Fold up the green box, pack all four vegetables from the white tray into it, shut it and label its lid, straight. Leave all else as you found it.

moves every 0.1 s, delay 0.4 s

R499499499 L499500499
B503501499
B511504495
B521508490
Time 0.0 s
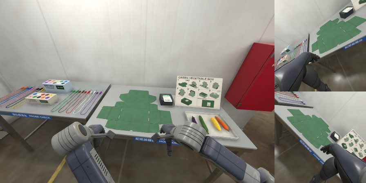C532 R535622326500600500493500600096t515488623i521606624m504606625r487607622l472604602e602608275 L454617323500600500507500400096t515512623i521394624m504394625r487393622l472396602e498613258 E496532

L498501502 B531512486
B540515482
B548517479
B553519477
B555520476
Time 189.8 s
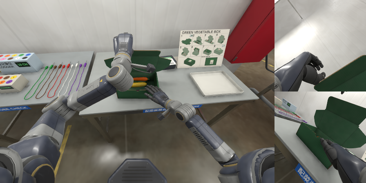C550 R524638343472591532460459582030t556604575i526644596m504654602r482645597l460623585e595619245 L491558370502551586499586449016t521466624i521433626m504436626r488438622l473436609e420593305 E500550

Lt491486488i500497496m501492493r500488490l500487488
Lt495496498m500494493r500493493l501494494
L500505499500502501500t497500501l501497497
L498517498499508503500t498500501
L496527498498512505500
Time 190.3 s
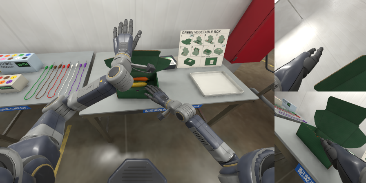C550 R524638343472591532460459582030t556604575i526644596m504654602r482645597l460623585e595619245 L491558370502551586499586449032t564403579i527358599m504354610r483365607l459387595e420593305 E500550

L496531498498514505500e469513473
L496532498498514505500
L497532498497514505500
L498531501498512505500
L498529505499507503500
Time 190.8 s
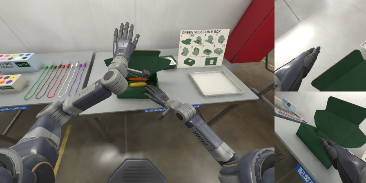C550 R524638343472591532460459582030t556604575i526644596m504654602r482645597l460623585e595619245 L490565370508553585490585448029t555396574i527357597m504347602r483355598l461377585e414597299 E500550

L499526507e500512487
L500522504502500500500e505518486
L501519499505500500500e508523482
L501518497504500500500l499500500
L500518498502500500500r500499499
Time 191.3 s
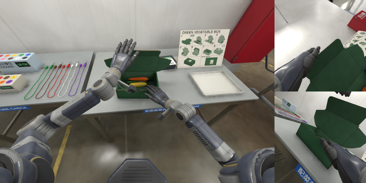C550 R524638343472591532460459582030t556604575i526644596m504654602r482645597l460623585e596619245 L489582370521557580472582450029t555396574i527357597m504347602r483355598l461377585e403602286 E500550

L500520498r500499499
L500523497i500501501r500499499l500503503
L500524497499500499500r500501501l500503504
L500524500i500501502l500503504
L500524503i500501502r500501501l501505505
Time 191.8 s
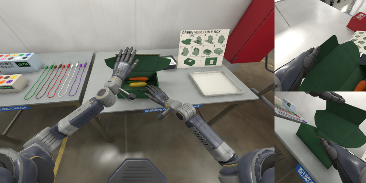C550 R524638344472591532460459582030t556604575i526644596m504654602r482645597l460623585e596619246 L489592371522551583471585456029t555396574i527356596m504347602r482354596l460374581e406613277 E500550

L500524505r500502501e510509489
L500523507i500500501r500501501l501504504
L499517505497500500500l500504504
L497507495490500500500l500504504
L497501488484500500500
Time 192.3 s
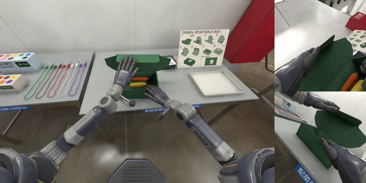C550 R524638344472591532460459582030t556604575i526644596m504654602r482645597l460623585e596619246 L489603369522550584471585456029t555396574i527356596m504347602r482354596l460376584e413622266 E500550

L497503490481499500500i500498498l500504504
Rl499495504 L498505495480499500500m500500501
L499505499480500500500i500498497
Rl499496503 L500501497482500500500r499503503
L500494486487499500500i500501500m499504505l500498498e489476517
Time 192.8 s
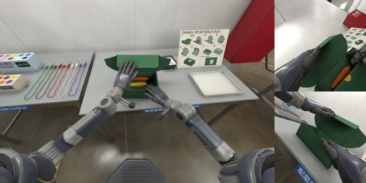C550 R524638344472591532460459582030t556604575i526644596m504654602r482645597l460623585e596619246 L489610368522560577471579447029t555396574i527357598m504347602r483355597l461379586e408618268 E500550

R501499499l499498502 L500489476492499500500i500501501m499505506r499504505l500497497e491485507
R502488498 L499487472494500500500m499505505r498503504l500497497
R508477498498501501500l499499502 L499484474494500500500r498503504l500498498
R520471498496502500500 L500479479495500501500
R531470498493503499500l500503498 L500475483495500501500r499502502l500499499
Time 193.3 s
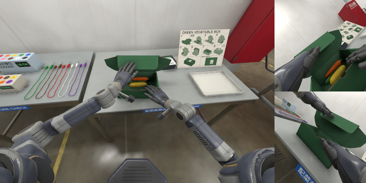C550 R524638343472591532460459582030t556604575i526644596m504654602r482645597l461621586e596619245 L488610363522579557471561426031t555396574i527356596m505344599r483353595l461382589e400603281 E500550

R539471498492504499500 L501473485494500500500m500499499e499478518
R542472498492504499500l501502498 L492477485r501499498l500499499e492480506
R543473499492504498500 L471487486498500500500m500498499r501498497
R543473499491505498500 L452496488
R542473498491505498500e521468501 L446499489r500499499e465493440
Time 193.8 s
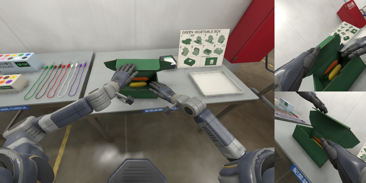C550 R532627342473593526463465586030t556604575i526644596m504654602r482645597l459621587e602613248 L488600350521584550470554421028t555396574i527356597m504349604r481357600l461378586e397597284 E500550

R541474501492504498500e518469502 L446500491498500500500e468485440
R541477509494504498500e513473507 L447502496496500500500e473475444
R534483521497503499500e508480514 L447503501494501500500
R518494535502502499500e500491523 L446504506492501500500
R504503545506501499500e494500528 L447504510490501499500e489461474
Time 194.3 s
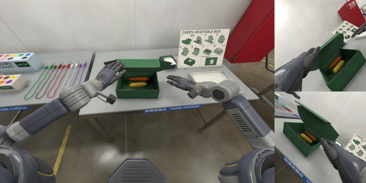C550 R556612341478597513470480593030t556604575i526644596m504654602r482645597l460623585e615597249 L471595344521586546471551419030t555396574i527356597m504346602r482356597l461377585e384591269 E500550

R498507549509501500500e490504529 L448505513490501499500
R496508549510500500500e488506528 L455507520492501499500
R496509548510500499500e487506528 L471511532494500500500
R496508540508500499500e488505524 L489515542496500500500
R498505522505500500500e492504512 L504517547498499501500
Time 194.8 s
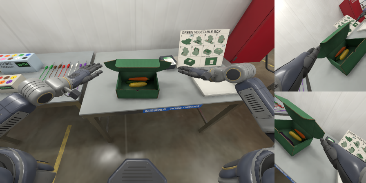C550 R570605356480597512474483595030t556604575i526644596m504654602r482645597l460623585e618588258 L441597345522591535469540414029t555396574i527356597m504346602r482355597l461377585e372572245 E500550

L512517548
R500500498 L516516547500499501500
L514514539e515504540
L508507521501499500500
hold
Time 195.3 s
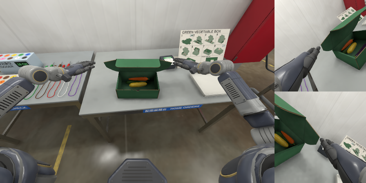C550 R569609378480595525474470592030t556604575i526644596m504654602r482645597l460623585e613590270 L429603364522594525469531410029t555396574i527356597m504346602r482355597l461377585e374569258 E500550

L501499498
hold
hold
hold
L501500499
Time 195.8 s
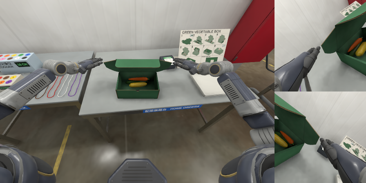C550 R569609378480595526474469591030t556604575i526644596m504654602r482645597l460623585e612591270 L433609380521594525470531410029t555396574i527356597m504346602r482355597l461377585e379571274 E500550

hold
hold
R493501494 L507501494
R487503490 L514503490
R485503489 L516503488
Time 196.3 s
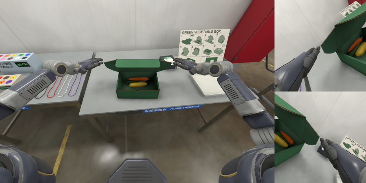C550 R569609378480595526474469591030t556604575i526644596m504654602r482645597l460623585e612591270 L434609380521594525471531410029t555396574i527356597m504346602r482355597l461377585e379571274 E500550

R486503488 L516504487t501501501
R490505485 L512505485
R491507484i502499500 L510507484t505502501
R490505486e501503494 L509505486t508503501e499500497
R489501489 L509502489t512504501
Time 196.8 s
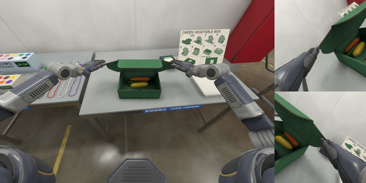C550 R563610374480594526474469591030t556604575i526644596m504654602r482645597l460623585e612592269 L439611376521594526471531410028t553395574i527356597m504346602r482355597l461377585e379571273 E500550

R486498491i505499502 L512499492
R484497492i505499502 L514498492
R482497490i506499502 L516497489t503501500
R479497487i507501499 L520497487t499500500i504500500
R480495489499499498500i507501498 L520495489499501502500t498499500
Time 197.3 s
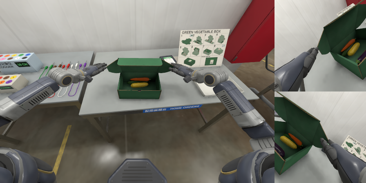C550 R560612368479594527476469592030t556604575i523643597m504654602r482645597l460623585e612596264 L443612370522594526472532410028t551395575i526356597m504346602r482355597l461377585e377573269 E500550

R482492493498499499500i505501498 L518492493498501501500i505500500e503494511
R483493496i503501499 L517492496e504494512
R484496497i501500500 L517495496t500500499e505497512
R483498495i501501500 L517498495t501500500i503500500
R483500494 L516500494t499500500
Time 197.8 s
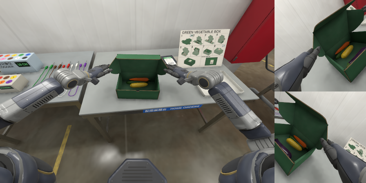C550 R551610363480595526475470592030t556604575i529643597m504654602r482645597l460623585e611597265 L451611365521595525471530409030t556396575i525357597m504346602r482355597l461377585e378574271 E500550

R486504490i503501499 L512504491t499500500
R491509486i505500500e499505494 L507510487t499500500
R495513485 L504513484i504500499
R497515485 L502514485500501501500i505501500
R498515487i506497502 L501515487
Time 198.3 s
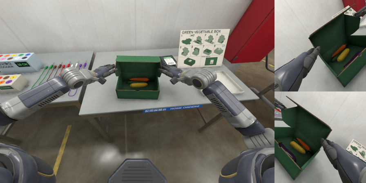C550 R543610361480595525475471592030t556604575i525644597m504654602r482645597l460623585e609597269 L459610363521595524472529409029t556396574i526357597m504346602r482355597l461377585e380574275 E500550

R498515489i507497503 L501516489i505501501
R498516490i507498501 L501516491i505500500
R499516491i507499500 L500515492
R507510495 L492509495i504501502e496497492
R517502496i505499501 L482500498e491485490
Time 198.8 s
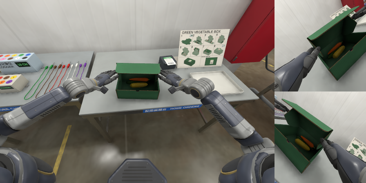C550 R542616355480594526476470592030t556604575i525644596m504654602r482645597l460623585e608602263 L460617356521595525472530409030t555396574i527356595m504346602r482355597l461377585e380581271 E500550

R528491488498498499500i503500500 L472484499499502501500i502503503e485465488
R534480478498498500500i498500501e521478474 L465469499498502500500i498501501
R532470473498497501500i495500500 L465459501497503499500i496500500
R525464473497496501500 L470455503497503499500i497499499
R509458479496496501500 L481452507498504498500
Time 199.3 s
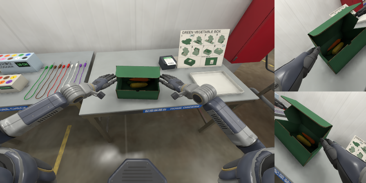C550 R547621351480595525474471592030t556604575i532643596m504654602r482645597l460623585e608605255 L455620353521595524471529409030t555396574i531356597m504346602r482355597l461377585e378582265 E500550

R493455485496495502500 L493451510498506497500
R479456489497494502500e511470523 L510454512497507496500
R470462492497495502500e508470530 L525461513497507497500
R461474497498495503500e501478536 L539477513498506497500
R453486502499494503500e495486541 L548493512498505497500
